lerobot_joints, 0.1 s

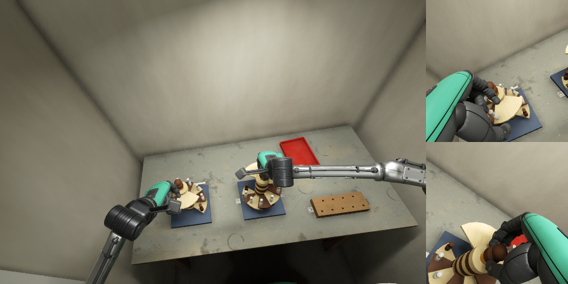R joints 128 23 -109 104 80 -74 88, 507 -1 1072, 0 0 -100, 100 -9 0, 19, tips 15 31 124, 24 65 125, 6 64 125, -10 41 57, -21 41 52. L joints 122 92 -88 126 94 -74 41, 422 291 1136, 0 -26 -97, -100 0 0, 20, tips 15 -22 124, 15 -71 125, 6 -43 74, -10 -41 66, -21 -39 59. Torso joints 258. Base. Camera 158 139 1741, 62 2 -79, -11 -99 -12
{"right_j1.pos": 128.5, "right_j2.pos": 23.0, "right_j3.pos": -109.2, "right_j4.pos": 104.2, "right_j5.pos": 80.0, "right_j6.pos": -73.9, "right_j7.pos": 87.6, "right_grip.pos": 19, "right_thumb_x.pos": 14.7, "right_thumb_y.pos": 30.5, "right_thumb_z.pos": 123.6, "right_index_x.pos": 23.6, "right_index_y.pos": 64.5, "right_index_z.pos": 124.9, "right_middle_x.pos": 5.6, "right_middle_y.pos": 63.7, "right_middle_z.pos": 124.6, "right_ring_x.pos": -9.8, "right_ring_y.pos": 41.0, "right_ring_z.pos": 57.3, "right_little_x.pos": -21.5, "right_little_y.pos": 40.8, "right_little_z.pos": 51.7, "left_j1.pos": 121.7, "left_j2.pos": 91.6, "left_j3.pos": -88.2, "left_j4.pos": 125.5, "left_j5.pos": 94.1, "left_j6.pos": -74.5, "left_j7.pos": 41.3, "left_grip.pos": 21, "left_thumb_x.pos": 15.3, "left_thumb_y.pos": -22.2, "left_thumb_z.pos": 124.0, "left_index_x.pos": 15.5, "left_index_y.pos": -71.3, "left_index_z.pos": 125.1, "left_middle_x.pos": 6.1, "left_middle_y.pos": -43.2, "left_middle_z.pos": 74.1, "left_ring_x.pos": -10.0, "left_ring_y.pos": -40.6, "left_ring_z.pos": 65.9, "left_little_x.pos": -21.1, "left_little_y.pos": -39.3, "left_little_z.pos": 59.2, "t1.pos": 258.5, "forward.pos": 0.0, "left.pos": 0.0, "turn_left.pos": 0.0}

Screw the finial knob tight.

{"right_j1.pos": 128.9, "right_j2.pos": 13.1, "right_j3.pos": -110.4, "right_j4.pos": 94.9, "right_j5.pos": 86.2, "right_j6.pos": -88.0, "right_j7.pos": 107.9, "right_grip.pos": 4, "right_thumb_x.pos": 18.1, "right_thumb_y.pos": 53.8, "right_thumb_z.pos": 114.3, "right_index_x.pos": 21.4, "right_index_y.pos": 51.4, "right_index_z.pos": 120.8, "right_middle_x.pos": 5.6, "right_middle_y.pos": 51.5, "right_middle_z.pos": 119.4, "right_ring_x.pos": -9.9, "right_ring_y.pos": 41.1, "right_ring_z.pos": 57.2, "right_little_x.pos": -21.2, "right_little_y.pos": 40.8, "right_little_z.pos": 51.6, "left_j1.pos": 121.7, "left_j2.pos": 91.5, "left_j3.pos": -88.2, "left_j4.pos": 125.5, "left_j5.pos": 94.0, "left_j6.pos": -74.4, "left_j7.pos": 41.3, "left_grip.pos": 21, "left_thumb_x.pos": 15.1, "left_thumb_y.pos": -22.1, "left_thumb_z.pos": 124.0, "left_index_x.pos": 15.4, "left_index_y.pos": -70.2, "left_index_z.pos": 125.1, "left_middle_x.pos": 6.0, "left_middle_y.pos": -43.2, "left_middle_z.pos": 74.3, "left_ring_x.pos": -10.2, "left_ring_y.pos": -40.7, "left_ring_z.pos": 65.0, "left_little_x.pos": -21.2, "left_little_y.pos": -39.3, "left_little_z.pos": 59.0, "t1.pos": 258.9, "forward.pos": 0.0, "left.pos": 0.0, "turn_left.pos": 0.0}
